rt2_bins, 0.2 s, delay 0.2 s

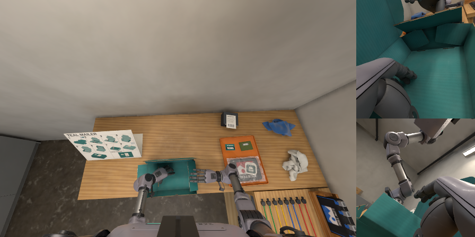R 131 -112 914, 1 88 -47, 1 47 88, 96, tips 15 -11 123, 26 104 125, 5 106 125, -16 106 122, -40 102 103. L 129 83 817, -18 -25 -95, -64 77 -8, 96, tips 15 13 123, 26 -105 124, 5 -106 125, -16 -106 122, -40 -102 103. Base. Head 0 69. Camera 216 0 1793, 36 0 -93, 0 -100 0

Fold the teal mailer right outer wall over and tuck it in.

0 127 127 126 128 128 133 26 128 126 127 127 123 128 128 123 128 129 122 128 129 124 130 128 128 128 128 128 128 18 128 128 128 128 128 128 128 128 128 128 127 129 128 128 128 128 128 128 128 128
